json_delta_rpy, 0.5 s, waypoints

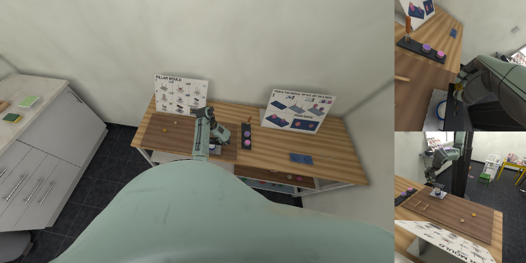R 498 -246 148, 0 0 -100, -60 -80 0, 19, tips 19 36 148, 31 74 150, 8 75 150, -13 51 67. Camera 98 -13 979, 51 -10 -86, -19 -98 0

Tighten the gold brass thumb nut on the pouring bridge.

{"arm": {"position": {"x": -1.9, "y": 1.3, "z": 0.0}, "rotation": {"roll": 0.1, "pitch": 0.5, "yaw": -2.0}, "grip": 0.18, "thumb": {"thumb_x": 0.1, "thumb_y": -1.2, "thumb_z": 0.0}, "index": {"index_x": 0.0, "index_y": 1.0, "index_z": 0.0}, "middle": {"middle_x": 0.1, "middle_y": 1.0, "middle_z": 0.1}, "ring": {"ring_x": 0.0, "ring_y": -0.7, "ring_z": 0.4}}}
